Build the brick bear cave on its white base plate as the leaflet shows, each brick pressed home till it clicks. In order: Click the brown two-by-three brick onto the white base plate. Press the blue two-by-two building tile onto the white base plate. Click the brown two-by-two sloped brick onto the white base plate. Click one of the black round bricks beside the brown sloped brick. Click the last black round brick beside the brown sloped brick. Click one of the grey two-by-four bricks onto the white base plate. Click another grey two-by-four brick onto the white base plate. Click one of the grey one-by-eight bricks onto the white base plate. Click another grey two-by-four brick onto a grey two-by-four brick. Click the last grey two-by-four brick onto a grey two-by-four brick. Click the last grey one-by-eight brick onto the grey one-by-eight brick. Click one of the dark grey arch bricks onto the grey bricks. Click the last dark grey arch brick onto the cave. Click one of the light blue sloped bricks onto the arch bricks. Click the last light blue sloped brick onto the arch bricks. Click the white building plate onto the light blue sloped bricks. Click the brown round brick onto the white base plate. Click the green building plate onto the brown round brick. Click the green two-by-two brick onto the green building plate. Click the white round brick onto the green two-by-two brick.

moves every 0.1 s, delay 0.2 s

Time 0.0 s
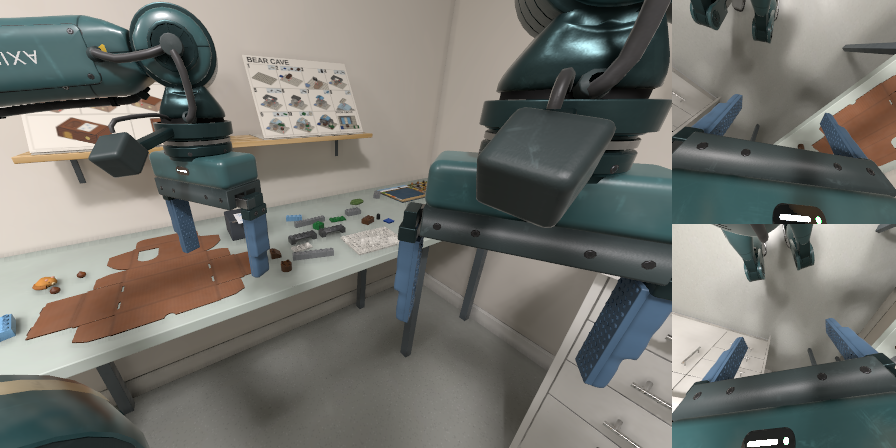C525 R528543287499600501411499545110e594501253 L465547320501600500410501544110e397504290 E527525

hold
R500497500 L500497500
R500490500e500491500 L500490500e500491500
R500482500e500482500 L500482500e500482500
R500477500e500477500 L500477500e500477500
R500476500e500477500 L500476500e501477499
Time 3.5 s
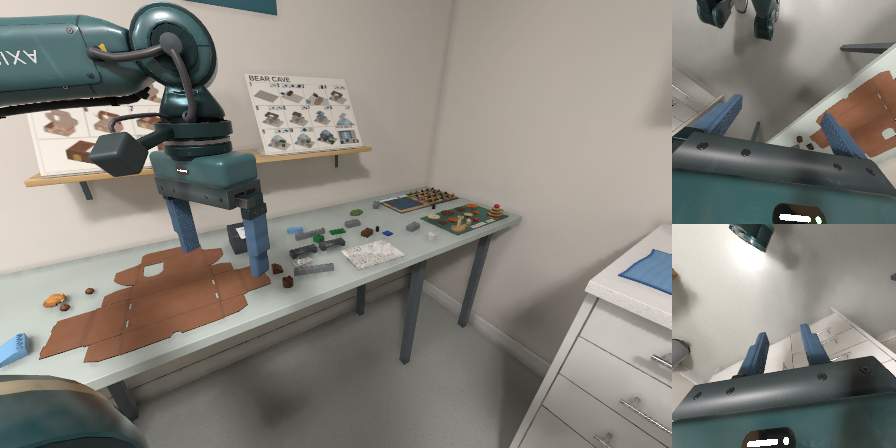C525 R602588270500600500479500598044e630538200 L465547320501600500410501544110e397504290 E527525

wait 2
L499500500
L497501501500498500500
L495501503500496499500
L492502504500494498500e493505495
L489503505501492498500e491506493
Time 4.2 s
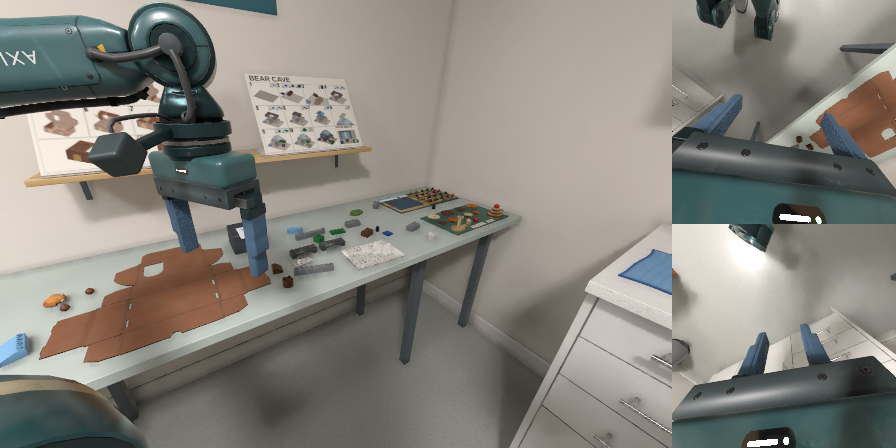C525 R602588270500600500479500598044e630538200 L464547320501600500410501543110e397505290 E527525

L487504506501490498500e489509493
L486505507500489497500e488512493
L484507507499487496500e487515493
L483510507499486496500e485518492
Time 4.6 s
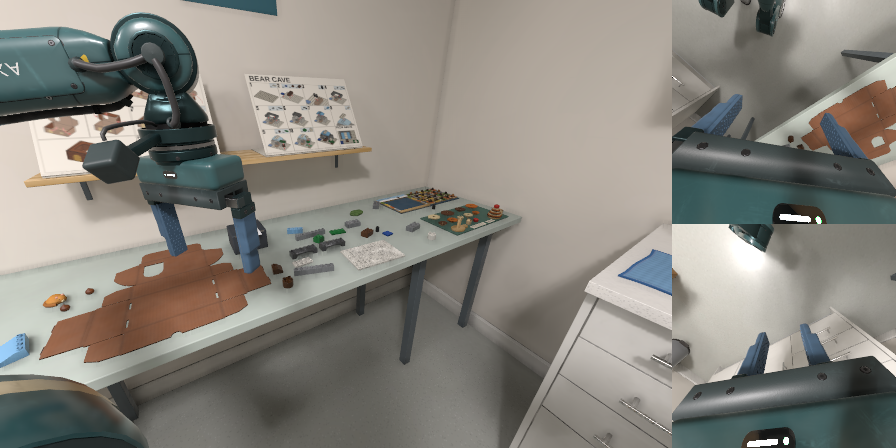C525 R602588270500600500479500598044e630538200 L460548322504600501406503533110e393508288 E527525

L483512507499486496500e486520494
L484514507498485495500e486522494
L486516506497485495500e487524496
L488519506497486495500e488527498
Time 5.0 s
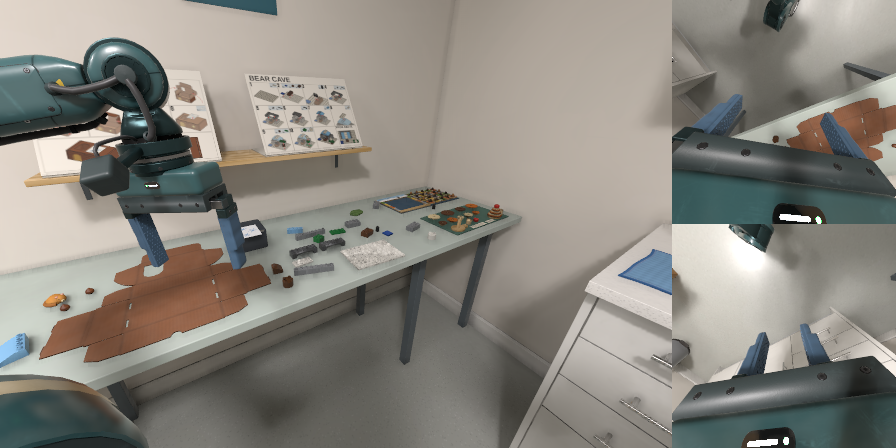C525 R602588270500600500479500598044e630538200 L453552325510600501401510514110e387516285 E527525

L492521506496486495500e490528501
L496522505495487495500e492528503
L500523505495488496500e495528507
L504524505495490497500e497528510
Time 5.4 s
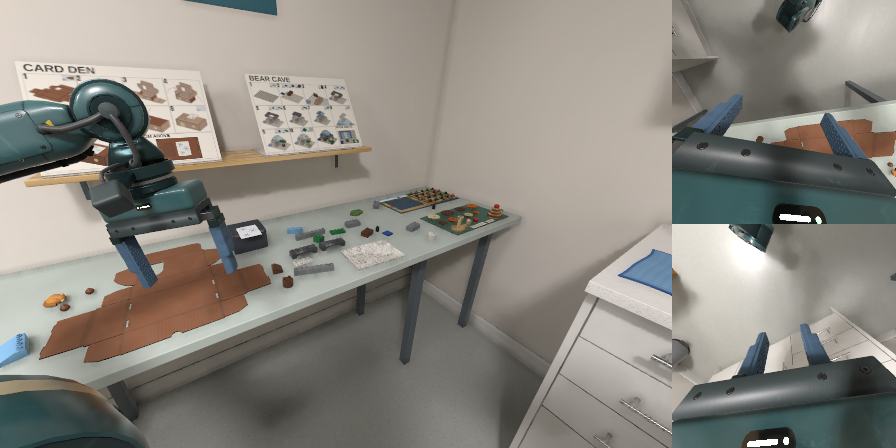C525 R602588270500600500479500598044e631538200 L448560328518598498402518491110e382527284 E527525

L508524504495491497500e501528514
L512524503495492498500e502527515
L515522503495494499500e506522519
L518521503496495501500e508519520
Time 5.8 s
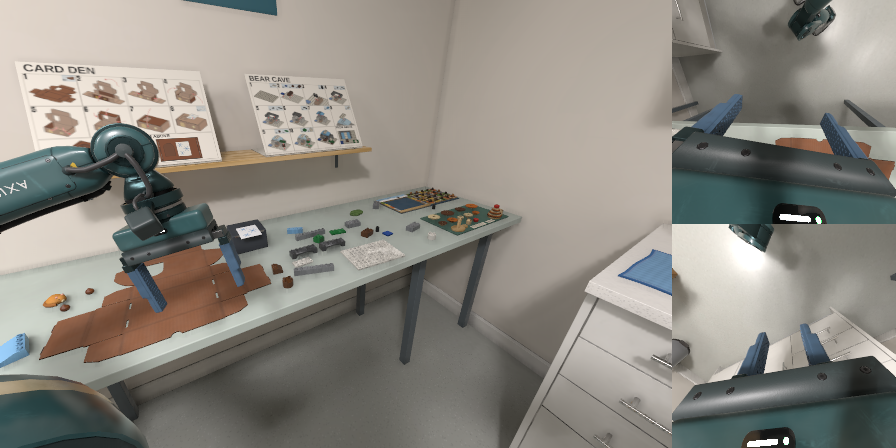C525 R602588270500600500479500598044e630538200 L450570330525597494406522475110e381539288 E527525

L519519502497495502500e510516521
L520517501497496503500e512514521
Re499497500 L520514502498497503500e513508521
Re499499500 L519513502500498504500e513503520
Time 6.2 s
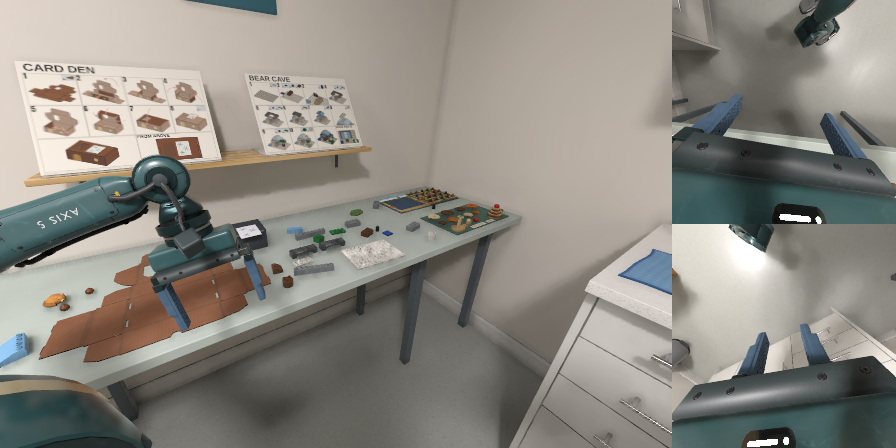C525 R602588270500600500479500598044e630538200 L457579331524596490408520465110e384548296 E527525

Re499501500 L518510502501499505500e514499519
L516509501501499506500e514498519
Re500500500 L514507501502498506500e514495517
L511507501503498506500e514494514
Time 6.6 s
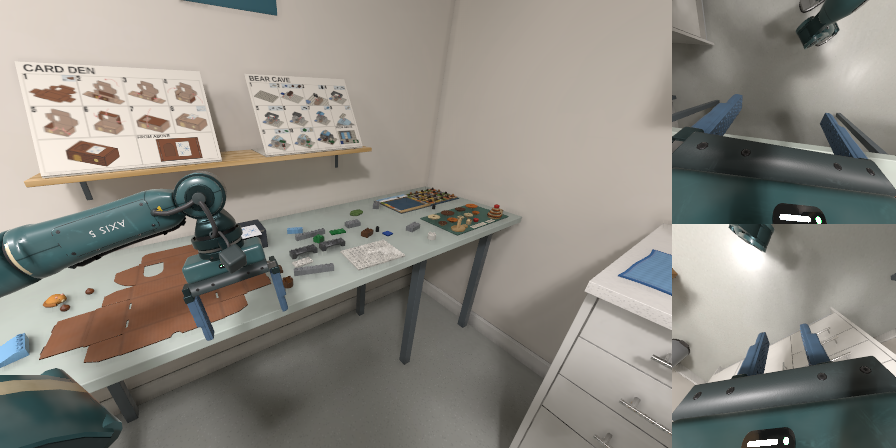C525 R602588270500600500479500598044e630537200 L465584332519598490408514462110e390550305 E527525

L509505502503498506500e512492512
L507504503503499506500e512491511
L505503503503499505500e511490509
L504502502503499505500e508491507
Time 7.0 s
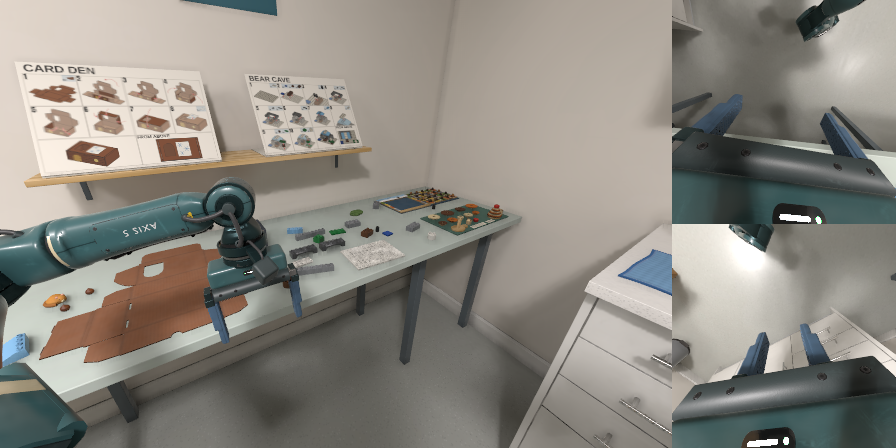C525 R602589270500600500479500598044e630538200 L470588333509599494409506460110e395548312 E527525

L503501502503499504500
L502501502503499503500
L501500502502499502500
hold
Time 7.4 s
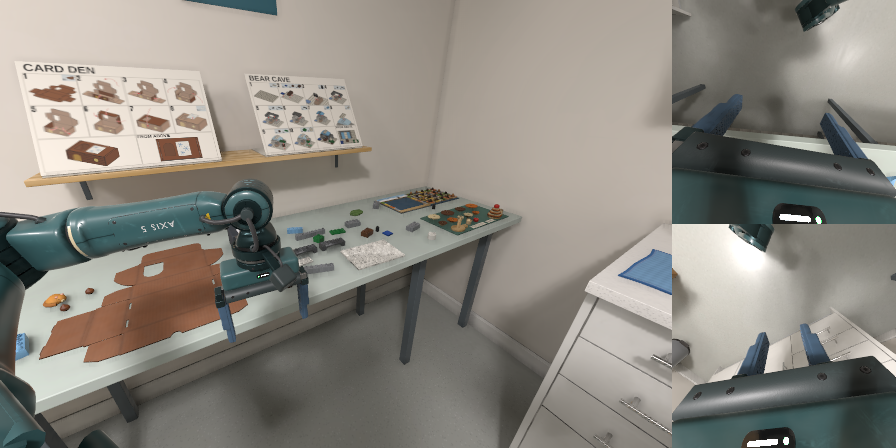C525 R602588270500600500479500598044e630537200 L472588334502600498409501458110e399544315 E527525

L500500500
hold
hold
E491497
E468489
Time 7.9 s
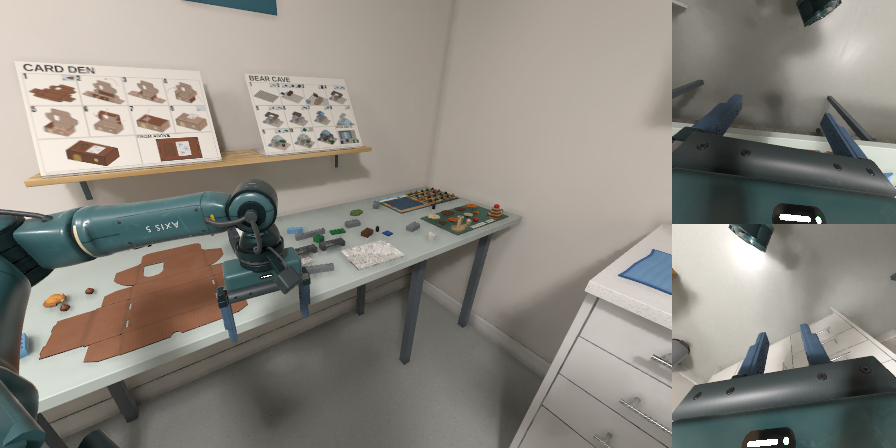C525 R602588270500600500479500598044e630537200 L472588334500600500409500458110e400544316 E527525

E437478
E413470
E408468
E426475
